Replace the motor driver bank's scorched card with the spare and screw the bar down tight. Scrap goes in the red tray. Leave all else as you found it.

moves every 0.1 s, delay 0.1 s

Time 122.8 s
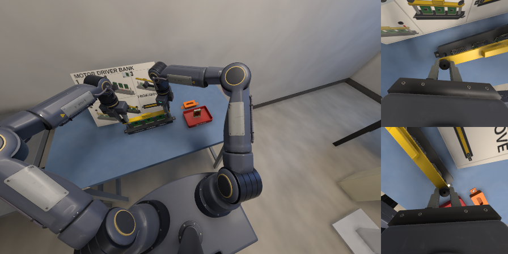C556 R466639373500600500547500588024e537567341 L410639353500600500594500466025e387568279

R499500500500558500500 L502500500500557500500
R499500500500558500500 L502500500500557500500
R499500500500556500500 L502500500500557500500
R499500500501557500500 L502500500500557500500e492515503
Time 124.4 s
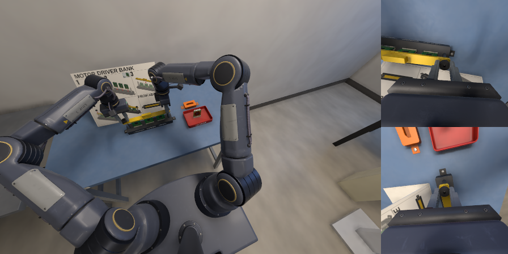C556 R466639373500600500518500402024e528556331 L411639353500600500405500468024e380582281

hold
R501500500500502500526 L501499499500501500526
hold
hold
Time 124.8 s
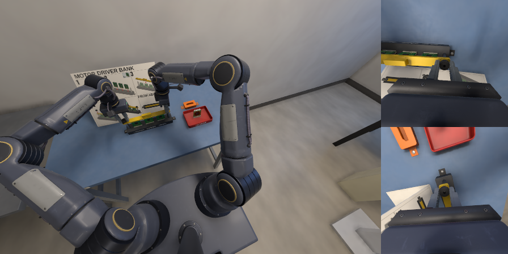C556 R466639373500600500516500401024e528555331 L411639353500600500405500469024e380582281

hold
hold
hold
L501499499
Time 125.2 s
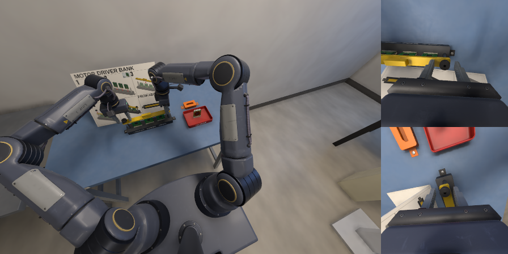C556 R466639373500600500515500401050e528556331 L411639353500600500405500470050e380582281

R501493498 L501494499
R501486498500499500500 L501487499
R501479498501495500500 L501479498500495500500e503494500
R502476498500489500500 L500475497500489500500e503492498
